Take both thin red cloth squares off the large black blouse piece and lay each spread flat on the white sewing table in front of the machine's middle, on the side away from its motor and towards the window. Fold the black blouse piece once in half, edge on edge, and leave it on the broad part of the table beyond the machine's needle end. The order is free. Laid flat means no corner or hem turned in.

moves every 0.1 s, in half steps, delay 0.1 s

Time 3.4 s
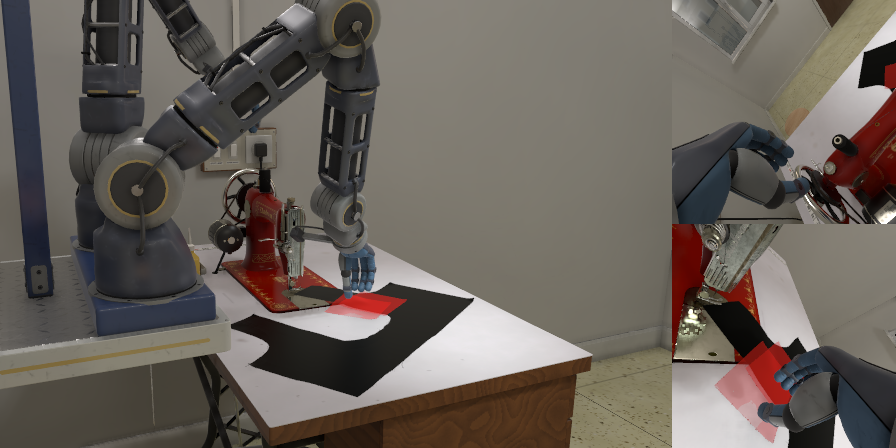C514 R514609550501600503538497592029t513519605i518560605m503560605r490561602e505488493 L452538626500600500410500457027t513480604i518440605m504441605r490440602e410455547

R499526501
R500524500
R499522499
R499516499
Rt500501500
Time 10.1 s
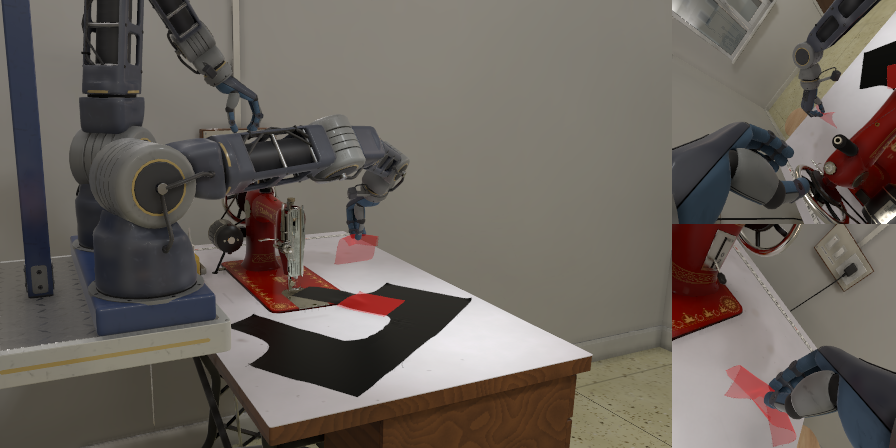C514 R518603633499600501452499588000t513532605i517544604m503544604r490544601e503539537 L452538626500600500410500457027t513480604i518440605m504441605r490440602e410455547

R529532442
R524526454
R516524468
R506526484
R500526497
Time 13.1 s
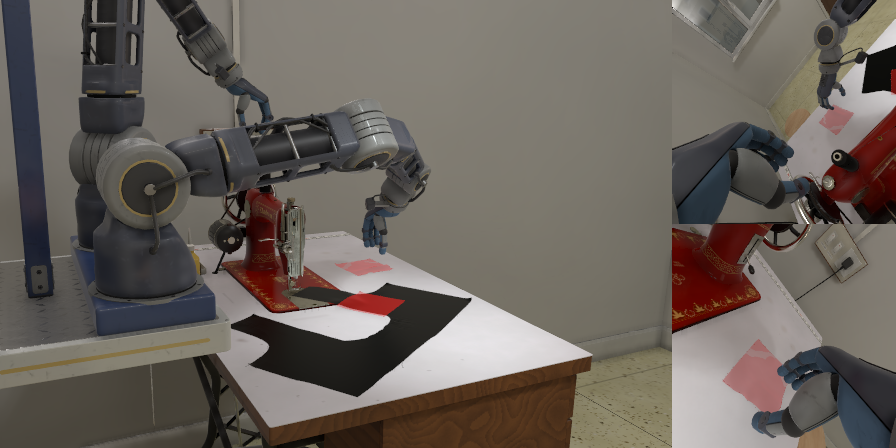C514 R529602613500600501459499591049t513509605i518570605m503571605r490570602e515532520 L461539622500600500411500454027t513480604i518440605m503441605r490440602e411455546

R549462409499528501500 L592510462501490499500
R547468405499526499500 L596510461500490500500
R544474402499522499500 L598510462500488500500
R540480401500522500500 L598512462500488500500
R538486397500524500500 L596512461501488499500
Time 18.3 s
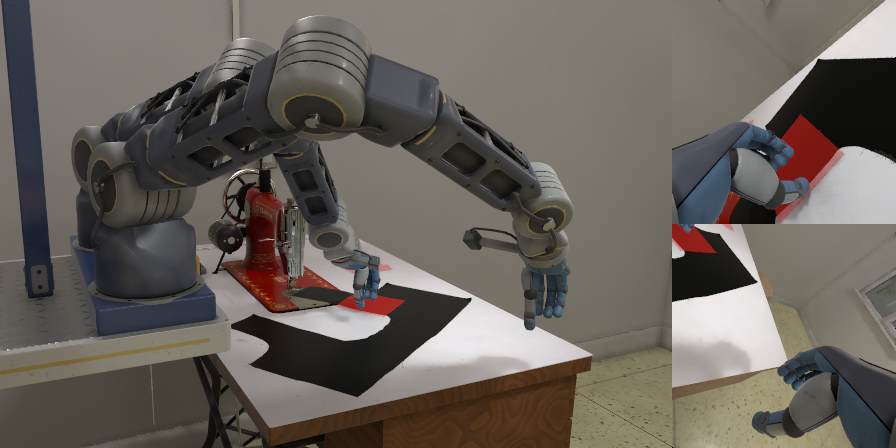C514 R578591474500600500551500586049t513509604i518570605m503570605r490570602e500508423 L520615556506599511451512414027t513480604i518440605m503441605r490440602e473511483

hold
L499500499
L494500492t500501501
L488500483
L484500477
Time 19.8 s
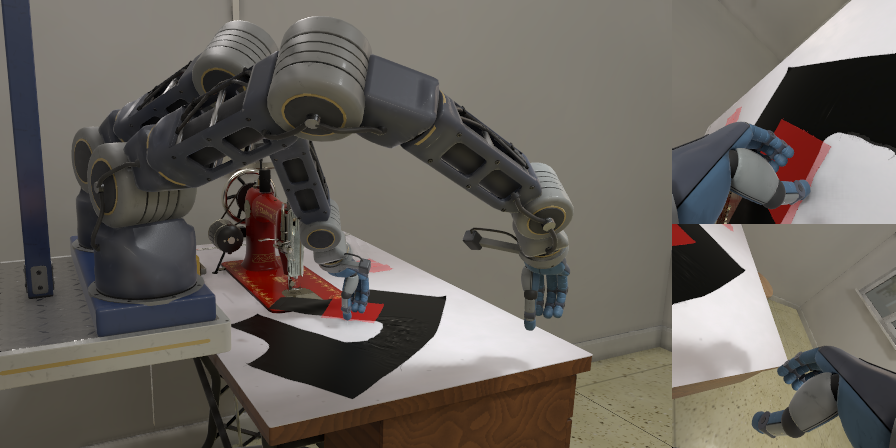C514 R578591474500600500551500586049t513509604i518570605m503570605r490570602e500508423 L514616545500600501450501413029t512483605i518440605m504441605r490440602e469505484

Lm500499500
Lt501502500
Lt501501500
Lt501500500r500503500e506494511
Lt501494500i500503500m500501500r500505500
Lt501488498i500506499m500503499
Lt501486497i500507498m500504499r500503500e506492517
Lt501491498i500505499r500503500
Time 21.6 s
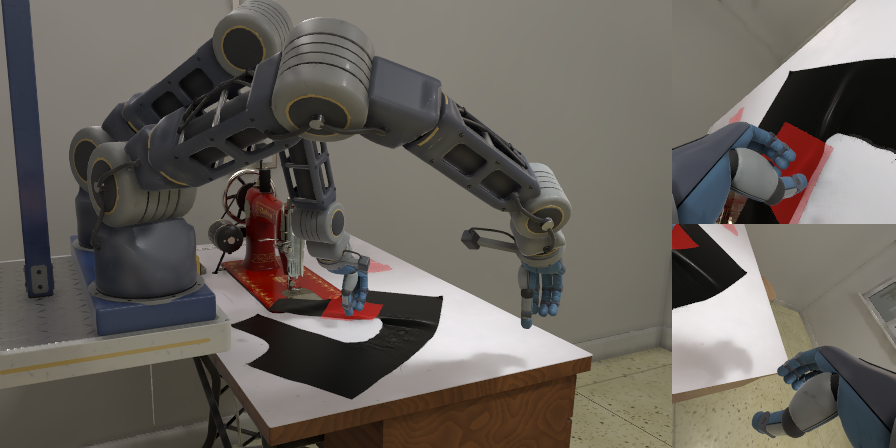C514 R577592478500600500547500588049t513509604i518570605m503570605r490570602e502508424 L514614545501600502451503413017t513476604i518446605m504446605r490450602e473495500

R470508595501470499500 L493488496511496494500
R468510599501468499500 L494494497506498497500
R468510599500468500500 L497496500
R470510600499468499500 L500498500501500499500r500499500
R470508600500470500500
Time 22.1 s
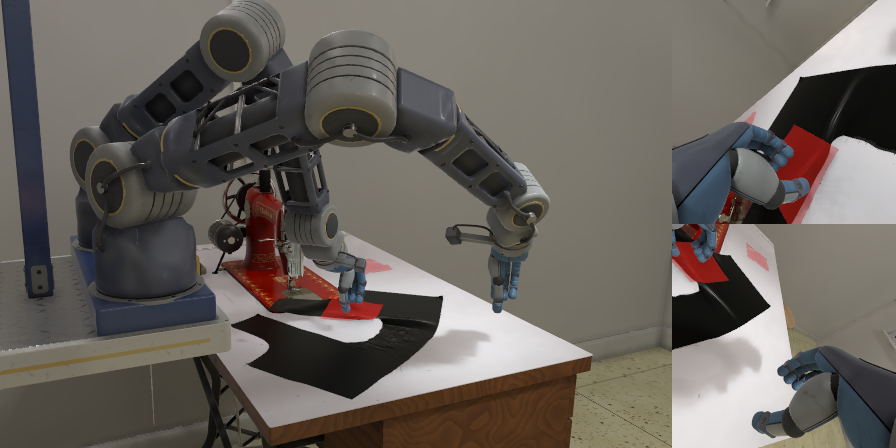C514 R570595503500600500521500598049t513509604i518570605m503570605r490570602e509511434 L513612544505599511453512413027t513481604i518440605m504441605r490440602e470495495

R468508599500470500500
R470510597500468500500 L497498500
R470510597500468500500
R468510599500468500500
R470510592501468499500
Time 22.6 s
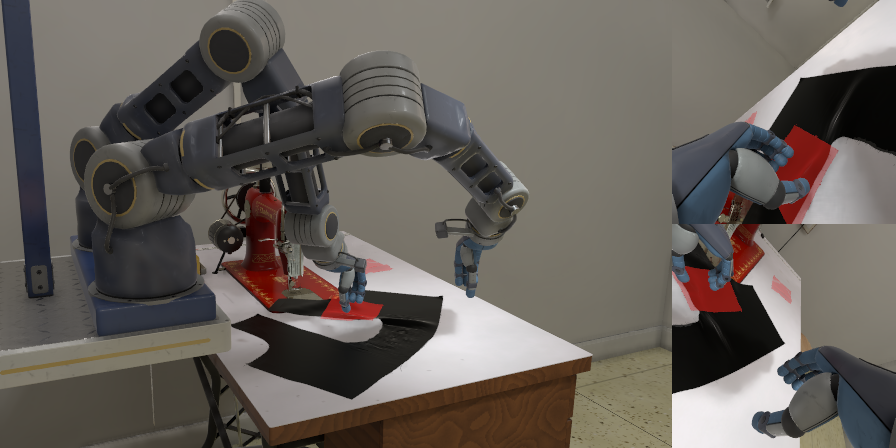C514 R562598530500600500492500600049t513509604i518570605m503570605r490570602e519516450 L513612544506599511453512413028t513481604i518440605m504441605r490440602e470495494

R472510580501468499500
R472516572500474500500e521538557
R467528571500480500500
R464536565500484500500
R464540559500484500500
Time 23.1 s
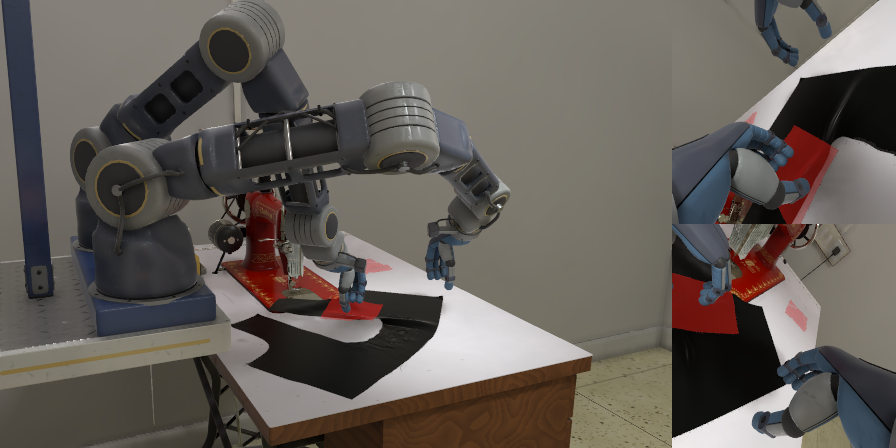C514 R555603552500600500466500594049t513509604i518570605m503570605r490570602e525525466 L513612544506599511453512413028t513481604i518440605m504441605r490440602e470495494

R469536545500488500500
R478526529500492500500
R488512516501496499500
R495504506501498499500
hold
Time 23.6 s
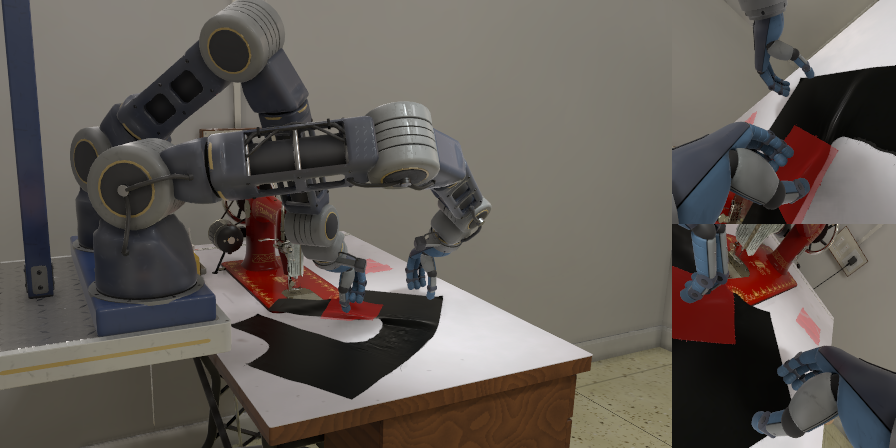C514 R548611563500600500457500590049t513509604i518570605m503570605r490570602e526531476 L513612544506599511453512413028t513481604i518440605m504441605r490440602e470495494

hold
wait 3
R500498497 L499500499
hold
hold
hold
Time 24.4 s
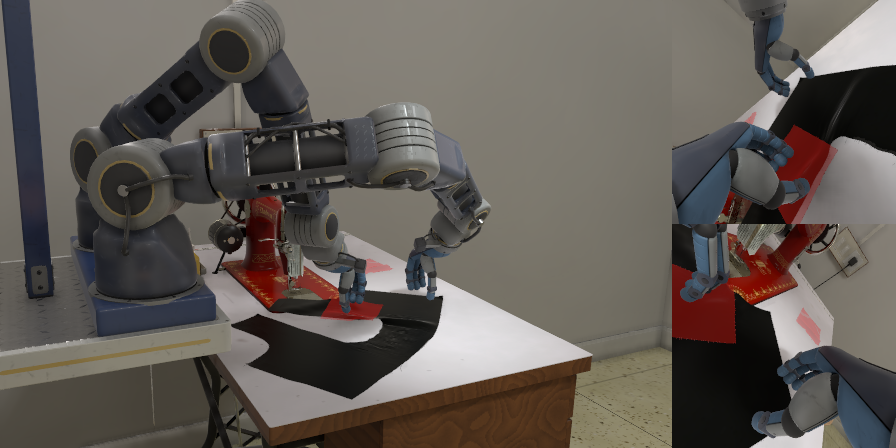C514 R548611562500600500457500590049t513509604i518570605m503570605r490570602e526531476 L513612544506599511453512413028t513481604i518440605m504441605r490440602e470496494

R499504499 L500504500
R499510499 L499508501
R497516500 L497512500
R499518501 L497514500
R499516501 L499512499
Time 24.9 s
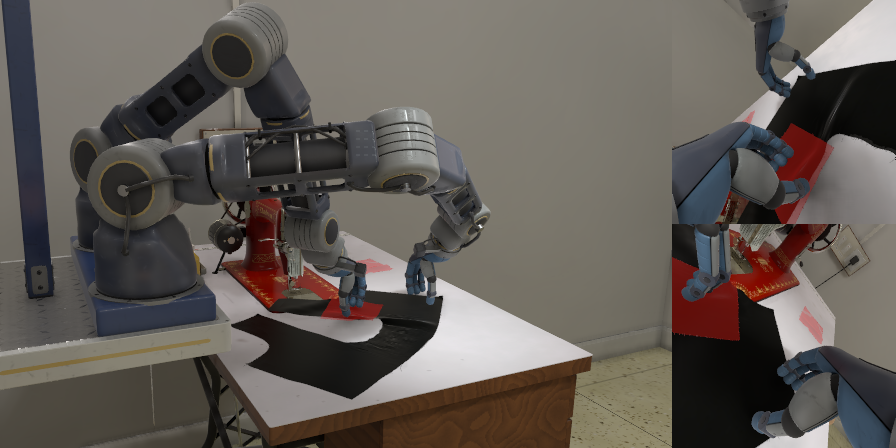C514 R548614562500600500457499590049t513509604i518570605m503570605r490570602e527533476 L513614544506599511453512413028t513481604i518440605m504441605r490440602e471497494

R497514500 L499510499
hold
R499502499 L499502501
R504502498500504500500 L499502501
R510502498500508500500 Lt500500501
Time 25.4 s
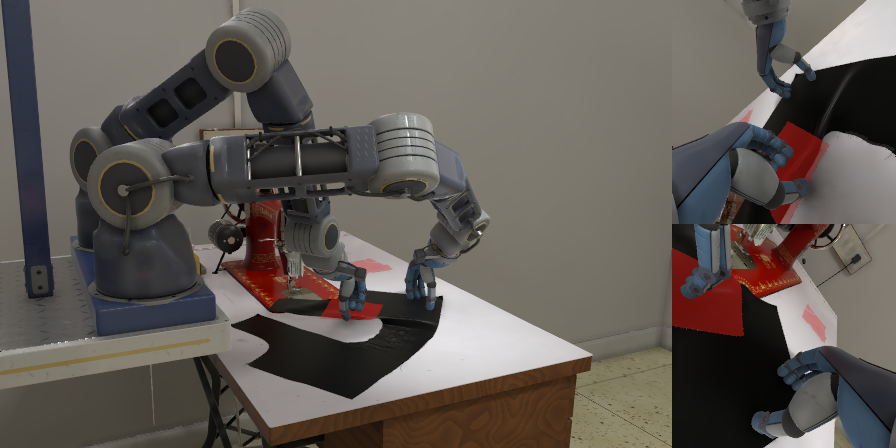C514 R549617563500600501457499590049t513509604i518570605m503570605r490570602e527535476 L513616544506599511453512413028t513481604i518440605m504441605r490440602e473499494

R520500499500514500500 Lt500500501
R527500500499520501500
R530502500499522501500t499500500
R533502500499522499500
R533500500499524499500
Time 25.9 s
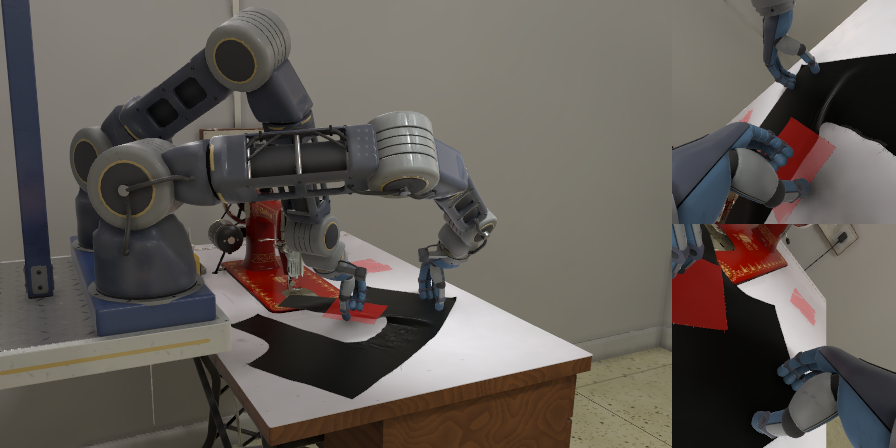C514 R555617563499600500472499596049t513509604i518570605m504570605r490570602e527534477 L513616544506599511453512413028t512481605i518440605m504441605r490440602e473499494

R530500500500522500500
R523502499500518500500
R514500499500512500500
R507500498
Lt501501500
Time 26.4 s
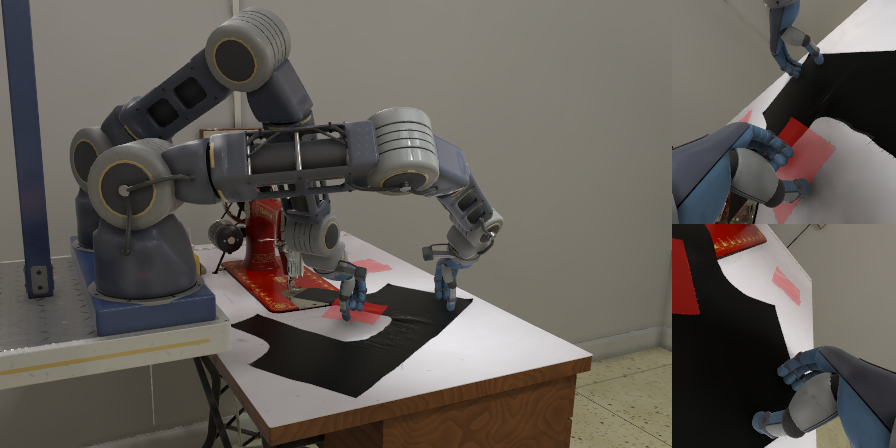C514 R561617563499600501487499599049t512509604i518570605m504570605r490570602e527533478 L513616544506599511453512413028t512481605i518440605m504441605r490440602e473499494

hold
hold
R499490499t500505500i500495500m500495500r500495500 L497504500499498501500
R500478497 L497504500494494503500
R503456497t500505500i500495500m500495500r500495500 L497504503490490505500
R507442493499502499500t500501500i500499500m500499500r500494500 L497504503489488506500
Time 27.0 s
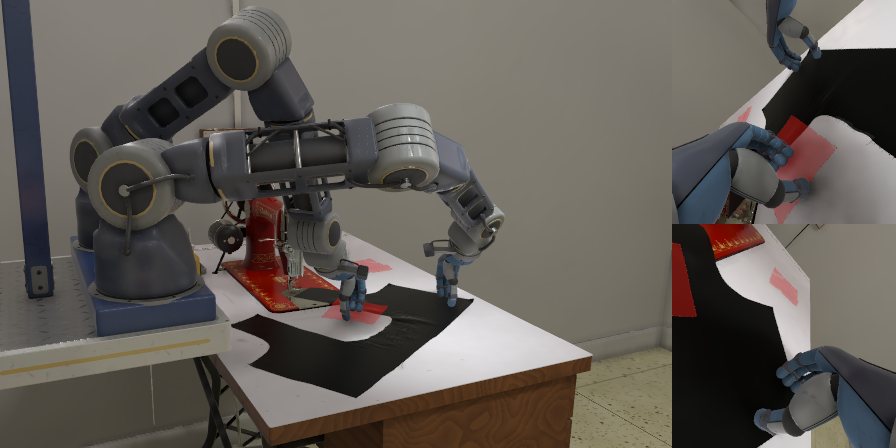C514 R562614563499600500487500599041t512513604i518566605m504566605r490566602e526532478 L513616544504600508455509411027t513481604i518440605m504441605r490440602e473498495

R520442478499510499500t501514498i500492499m500496499r500495500 L497504503490488505500
R537452463500518500500t500502500i500498500m500498500r500499500 L499504501492492503500
R552460450500524500500t501511498i500493499m500495499
R559462443500526500500t500496501i500502501m500500501
R556466443500526500500i500502500r500501500
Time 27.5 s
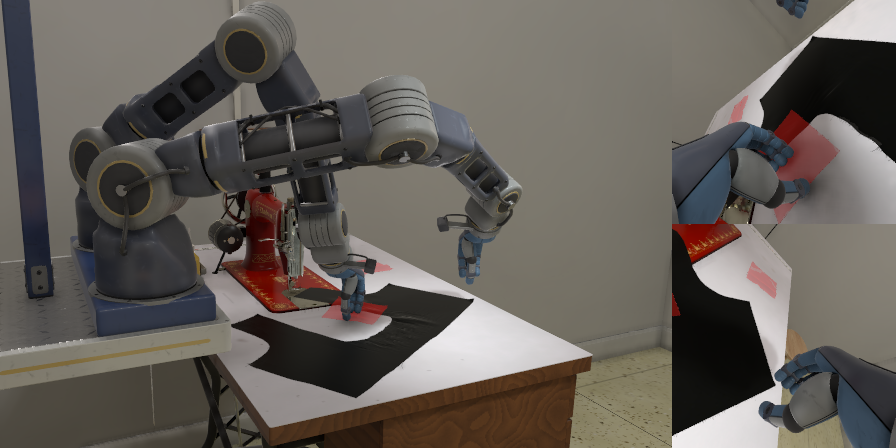C514 R571601554500600500501500600026t513522603i518559605m504561605r490562602e525523473 L513617544500600500462500408028t512481604i518440605m504441605r490440602e474496500

R549470450500522500500
R534478466500516500500m500501500
R519486479501510499500
R508492491
hold
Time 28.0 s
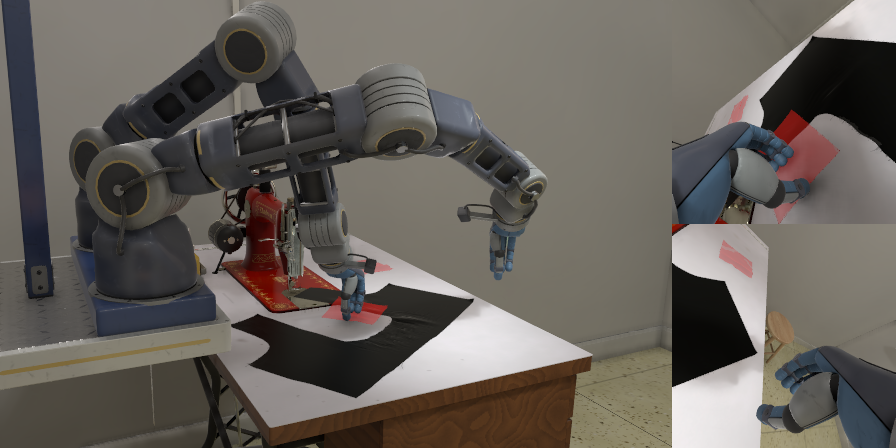C514 R581595544500600501517499599034t513517605i518562605m504563606r490563602e523519467 L513617544500600500462500408028t512481604i518440605m504441605r490440602e474496501

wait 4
R496500502
hold
hold
Lt501502500
hold
Li500506500m500506500r500505500
Lt501497500m500507501r499509500
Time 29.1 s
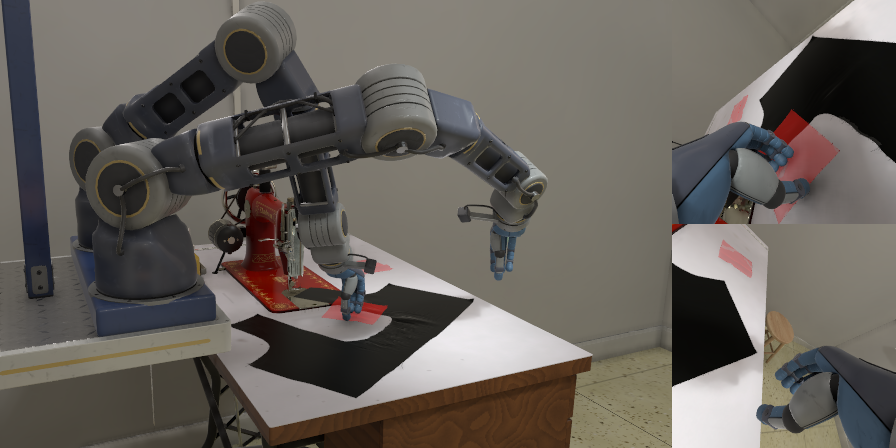C514 R581595544500600501516499599034t513517605i518562605m504563605r490563602e523519467 L513617544500600500462500408028t512481604i518440605m504441605r490440602e474496501

Lt502487501i501507501m500508501r499509500
Li500507500m500509499r500509499
Lt502489500i500507500m500509498r501509498
Li499509499
hold
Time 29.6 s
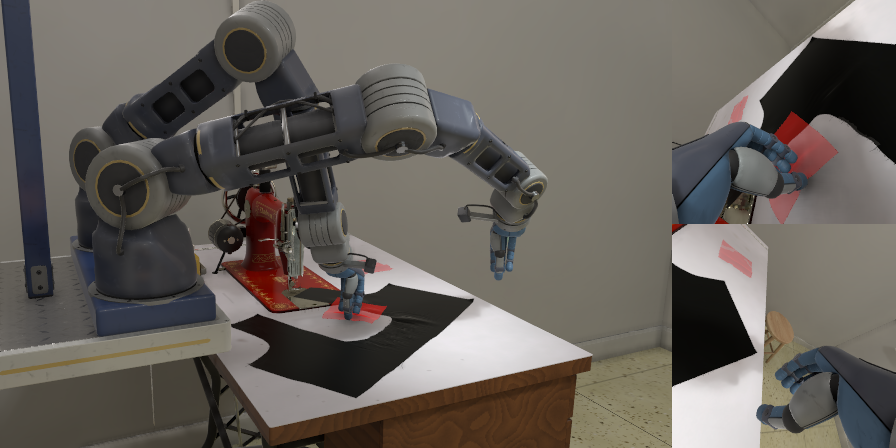C514 R581595544500600501516499599034t513517605i518562605m504563605r490563602e523519467 L513616544500600500461500408009t513473606i518450605m504453605r489452602e474496501

hold
hold
hold
hold
L497492500
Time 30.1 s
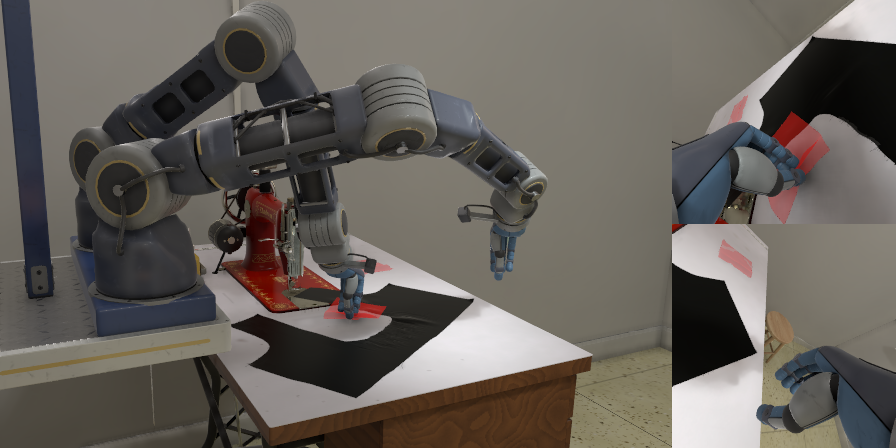C514 R581595544500600501516499599034t513517605i518562605m504563605r490563602e523519467 L513616544500600500462500408001t514470605i517457605m504456604r490456601e474496501

L497480500
L499460499
L501442499
L509432505
L516430515
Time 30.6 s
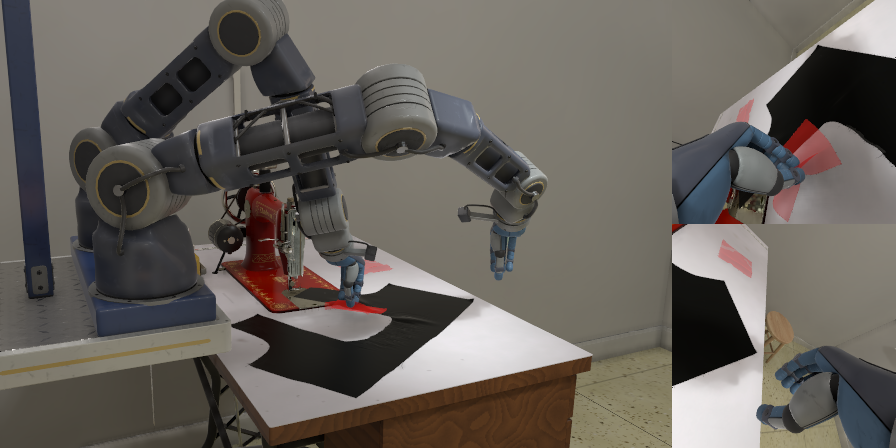C514 R581595544500600501516499599034t513517605i518562605m504563605r490563602e523519467 L513609544500600501462501408000t514469605i517457605m504456604r490456601e471488505

L523432522
L526440522
L522456518
L513472512
hold
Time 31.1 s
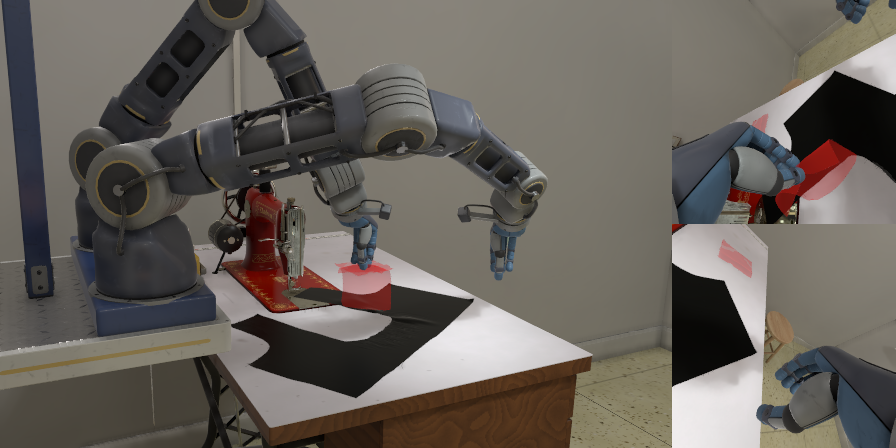C514 R581595544500600501516499599034t513517605i518562605m504563605r490563602e523519467 L519593549500600501462501408000t514469605i517457605m504456604r490456601e465477518

L500496500
hold
hold
hold
hold
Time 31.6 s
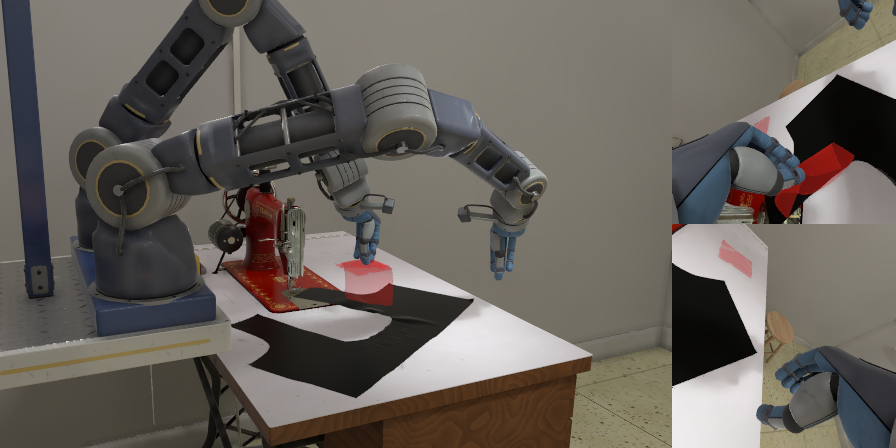C514 R581595544500600501516499599034t513517605i518562605m504563605r490563602e523519467 L520591549500600501462501408000t514469605i517457605m504456604r490456601e464476519

hold
hold
hold
hold
hold
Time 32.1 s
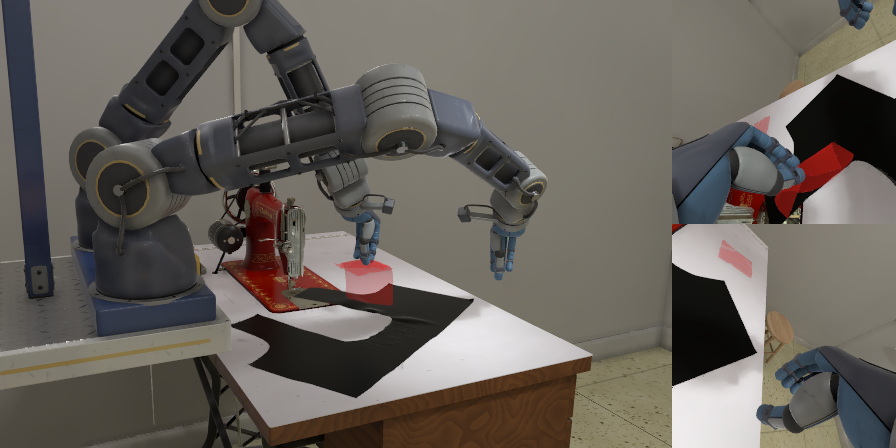C514 R581595544500600501516499599034t513517605i518562605m504563605r490563602e523519467 L520591549500600501462501408000t514469605i517457605m504456604r490456601e464476519

hold
hold
hold
L502498513
L507496528
L515496552500502500500e513506518
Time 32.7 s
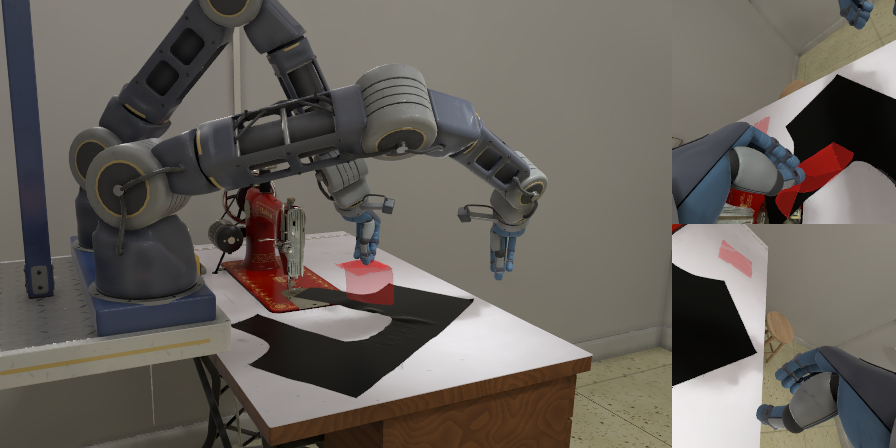C514 R581595544500600501516499599034t513517605i518562605m504563605r490563602e523519467 L520591550500600501462501408000t514469605i517457605m504456604r490456601e464477519

L523496573
L527496588500504500500
L531496596501504499500
L529496601501504499500
L525496602500504500500
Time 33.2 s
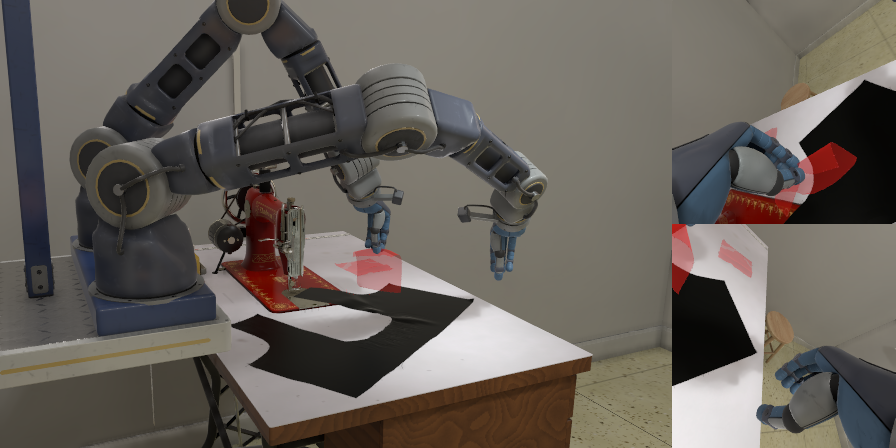C514 R581595544500600501516499599034t513517605i518562605m504563605r490563602e523519467 L527591570500600501459501409000t514469605i517457605m504456604r490456601e469479529

L520496603500504500500
L511498603501504499500e516518556
L503498603e512518555
L496500605499502499500e507516563
Re501508499 L488502604499504499500e501516569
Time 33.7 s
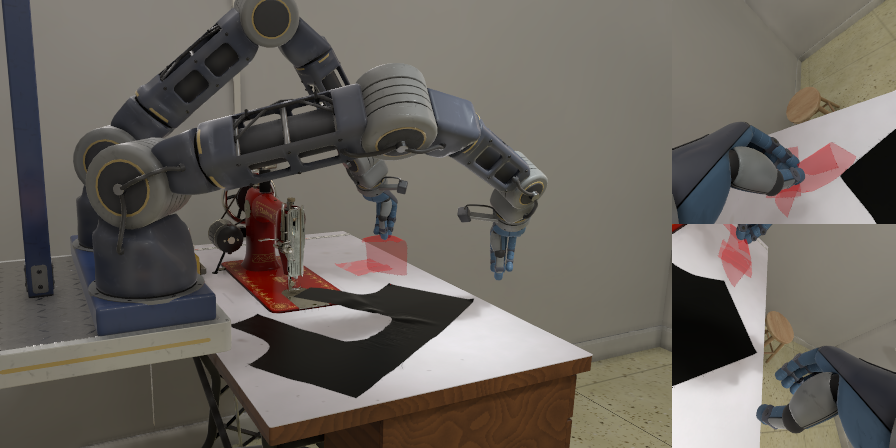C514 R581595544500600501516499599034t513517605i518562605m504563605r490563602e523519467 L532591598500600502456501410000t514469605i517457605m504456604r490456601e473483545

L483502604
L483502604
L483500604501502499500
L481500603
L481502603500502500500
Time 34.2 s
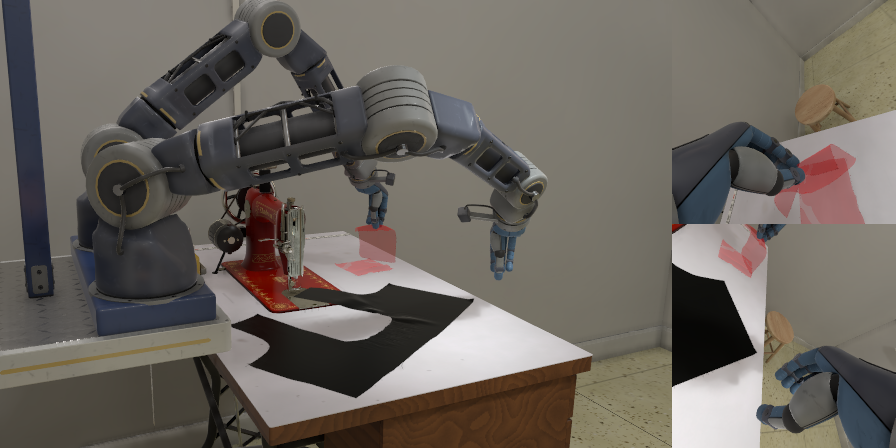C514 R581595544500600501516499599034t513517605i518562605m504563605r490563602e523520467 L528592627501600501454501411000t514469605i517457605m504456604r490456601e471487566

L483502604500502500500
L483502604
L483500604501502499500e459542585
L481500603e456548582
L481504600500504500500e456554580
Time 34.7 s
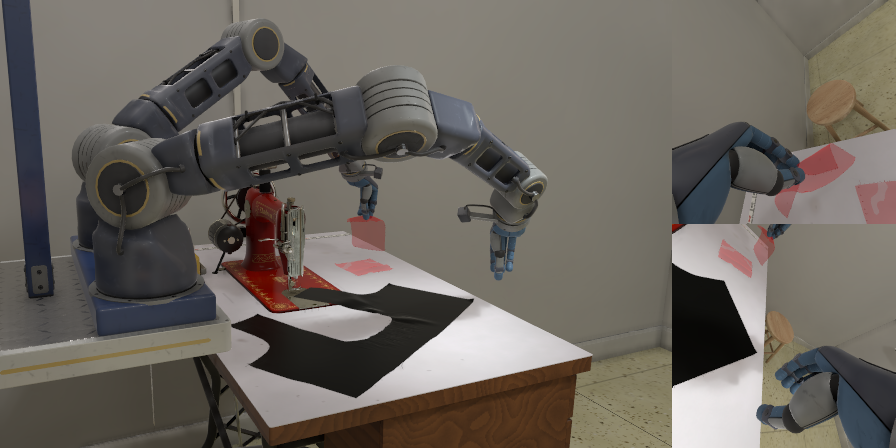C514 R581595544500600501516499599034t513517605i518562605m504563605r490563602e523520467 L524593655500600501453501412000t514469605i517457605m504456604r490456601e460495592

L479508590
L473526543
L467546494
L469550460
L468546446
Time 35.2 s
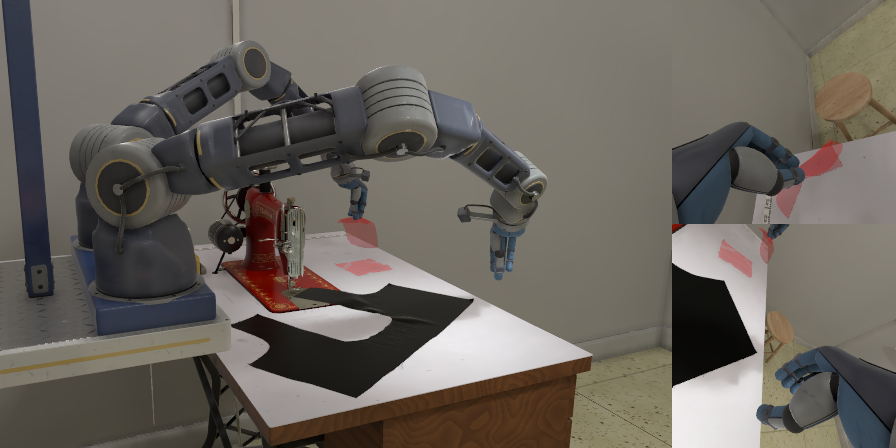C514 R581595544500600501516499599034t513517605i518562605m504563605r490563602e523519467 L518599671500600501451501413000t514469605i517457605m504456604r490456601e454505604

L467538439
L465534440e593502403
L470526453500500500500e575516419
L473524467e553522443
L485526481e536526470
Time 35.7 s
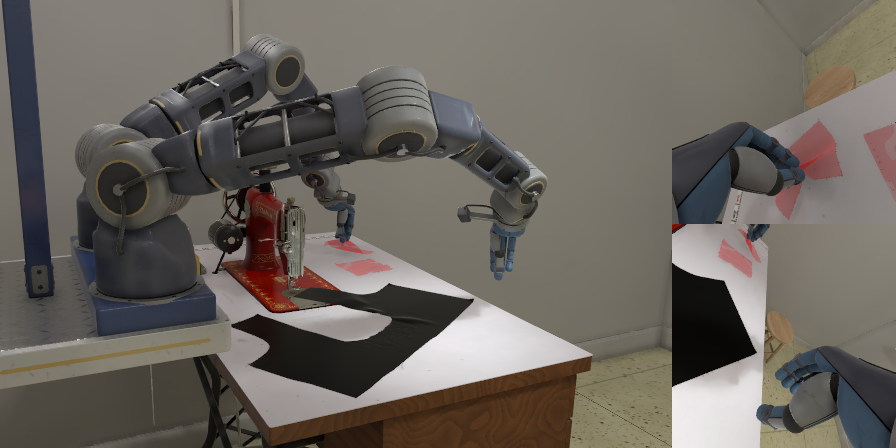C514 R581595544500600501516499599034t513517605i518562605m504563605r490563602e523520467 L510610656501600501451501413000t514469605i517457605m504456604r490456601e474504583

L496526496e521528492
R497498500 L500524503e511526502
L500522503e509522502
Le504514504
L497504500
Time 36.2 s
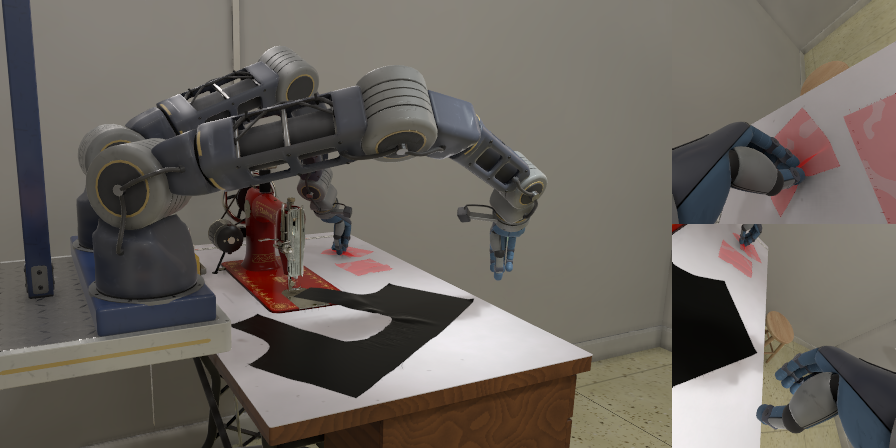C514 R581595544500600501516499599034t513517605i518562605m504563605r490563602e523519467 L509616655501600501451501413000t514469605i517457605m504456604r490456601e480510579

R500498500 Lt501497499
Lt501494499
R499498499 Lt498503500i500490501m500491502r500491502
Lt498521500i500478500m500479502r500483502
Lt497531498i500473499m500476501r500478501
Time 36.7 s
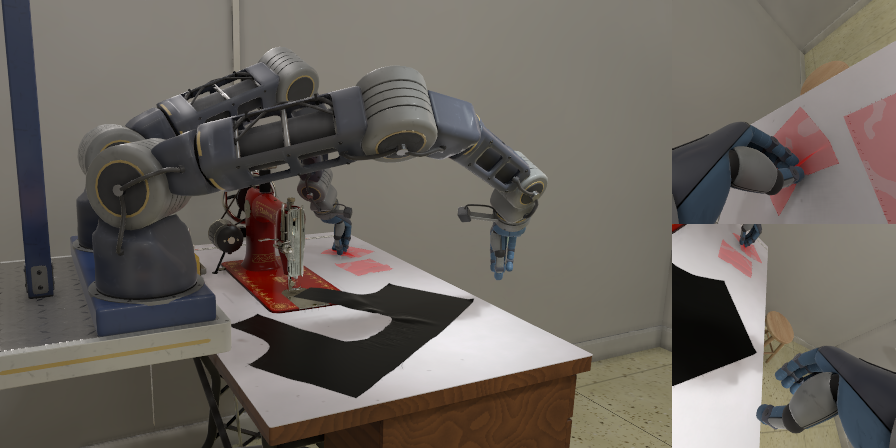C514 R581595544500600501516499599034t513517605i518562605m504563605r490563602e523520467 L509616655501600501451501413004t514468604i517452605m503452605r490452602e480510580

Lt498532497i500477498
Lt499526496i500490499m500491499r500490500
L499502499t500513497i500499500m500496500r500495500
Lt501494502i500507501m500502500r500504500
Lt501475502i500513500m500506500
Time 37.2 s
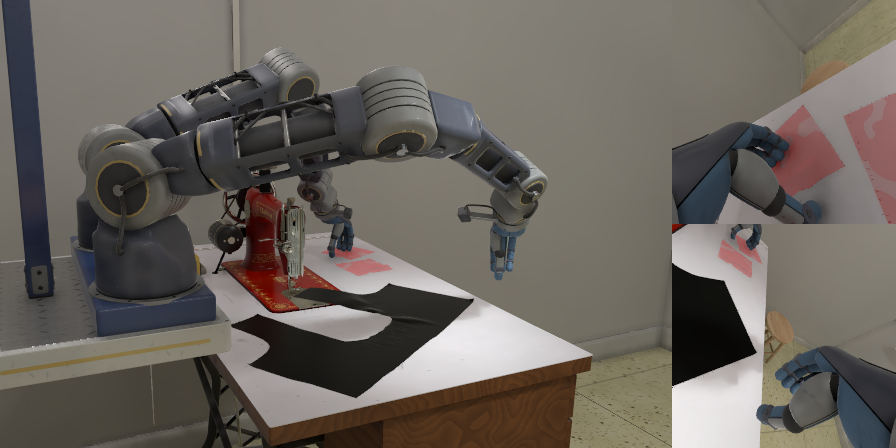C514 R581595544500600501516499599034t513517605i518562605m504563605r490563602e523520467 L509617655501600501451501413061t512504601i517428604m503432604r490431602e480511580

Lt500492503i500501501m500498501r500498500
Lt500498501
Lt500502500i500498500m500499500r500496500
Lt500501500i500498500m500498500r500498500
hold
hold
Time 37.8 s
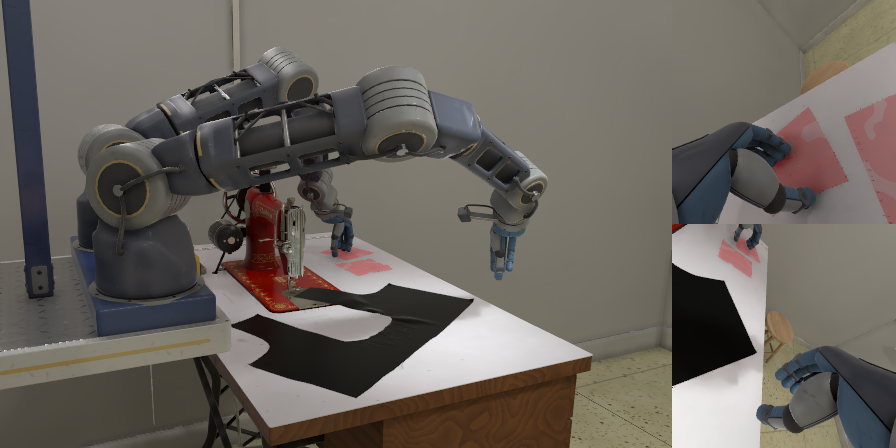C514 R581595544500600501516499599034t513517605i518562605m504563605r490563602e523520467 L509617655501600501451501413047t513491604i517432605m503431605r489430602e479510580

hold
R497498500 L499490499t500489500i500510500m500511500r500511500
R497498503 L497474497t501487499i500507500m500504500r500506500
R496498504 L500448494t502473494i500515498m500507499r500506500
R495498506 L504432490500502500500t503464486i500521494m500511497r500505500
R492500506500502500500 L509442484500512500500t499501501i500502500m500502500r500507500
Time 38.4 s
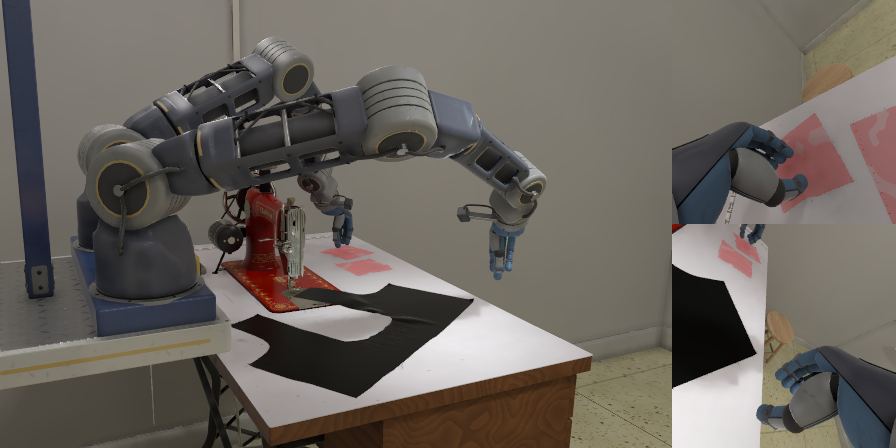C514 R581595545500600501516499599034t513517605i518562605m504563605r490563602e523520467 L509609654500600501451501413018t514471602i517443605m503438605r489437603e477505580

R492500509 L513462474500522500500t500498501i500504500m500505500r500502500e476464500
R492500512 L520476464500528500500t498520507i500491503m500498502e486476495
R489500515500502500500 L524482459500532500500t499513503i500494501e490480493
R488502516 L527486454500536500500
R487502518500502500500 L525486452500536500500
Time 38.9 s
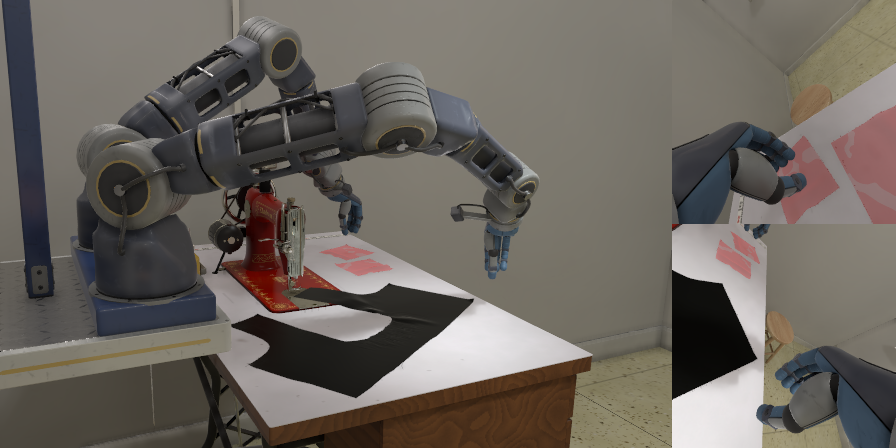C514 R579596548500600500518500598034t513517605i518562605m504563605r490563602e523518469 L514601646500600501432501427022t513477604i518443605m503442605r489441603e471495578

R485502519500502500500 L526488451500536500500
R484502520500502500500 L528488452499536499500
R481502523500504500500 L528488452497534500500
R483502525 L524488454499534501500
R484502523500502500500 L524488454500536500500
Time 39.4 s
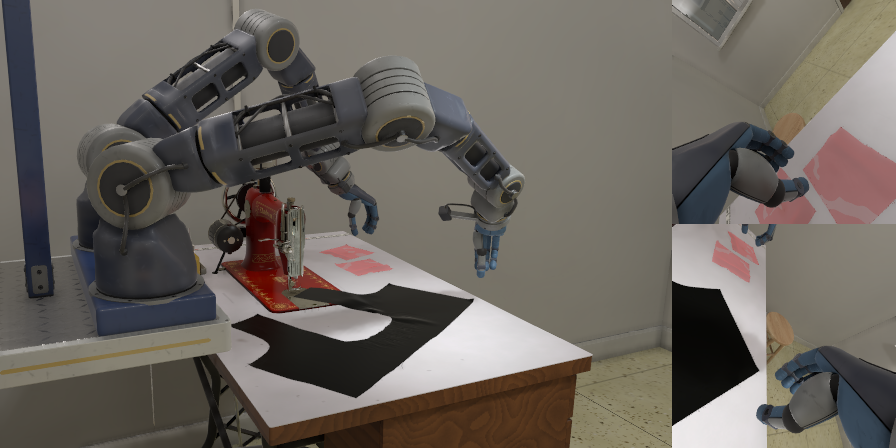C514 R575597554500600500521500598034t513517605i518562605m504563605r490563602e523516472 L522598633500600500412500453025t512480604i518441605m503441606r489440603e470492576

R482504522500502500500 L522492452500536500500
R484502520500504500500 L522494452500534500500
R487502518 L521494451500534500500
R488500516500502500500 L521496448500536500500
R489500515 L519498447500536500500
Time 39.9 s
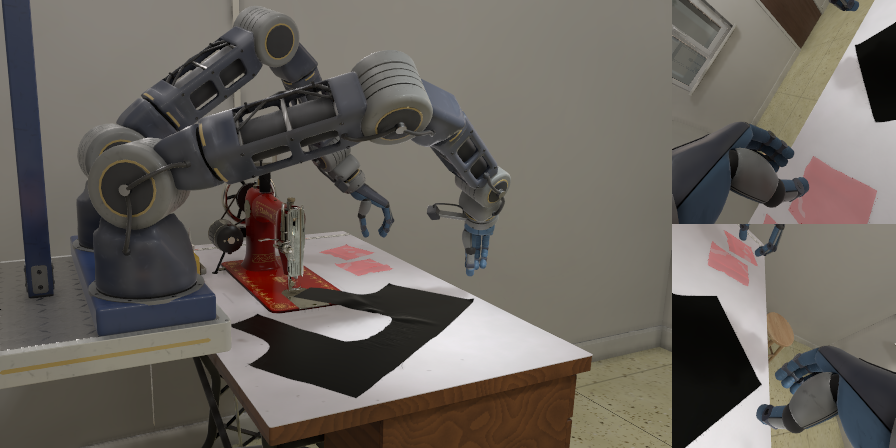C514 R571598559500600500523500597034t513517605i518562605m504563605r490563602e522515477 L528597620500600501401500484025t512480604i518441605m503441606r489440603e470490574

R491500513 L518500446500534500500
R490500510501502499500 L516500444499534499500
R493500507 L513502444497536500500
R496500504 L512504446499536501500
R497500503 L513506444500536500500
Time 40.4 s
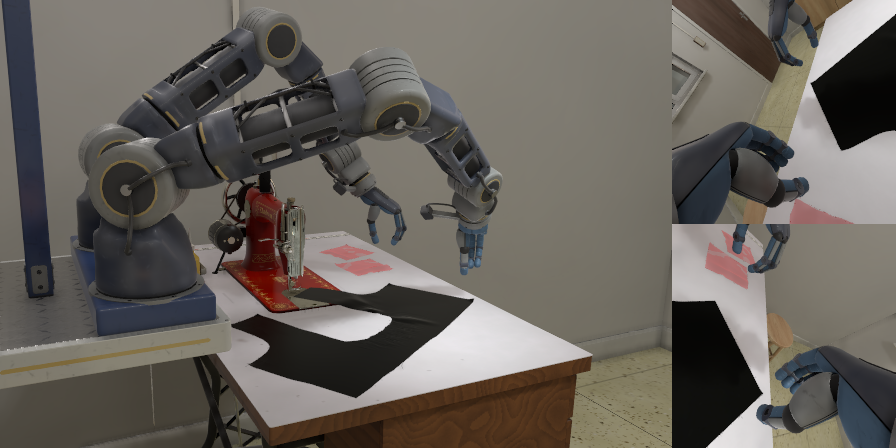C514 R569599562500600501524499597034t513517605i518562605m504563605r490563602e522513480 L533597605500600500402500518025t512480604i518441605m503441606r489440603e472491572

R496498502 L513504444500534500500
R496498502 L511504450500532500500
L510504457500528500500
L507502469500520500500
L505500480500512500500
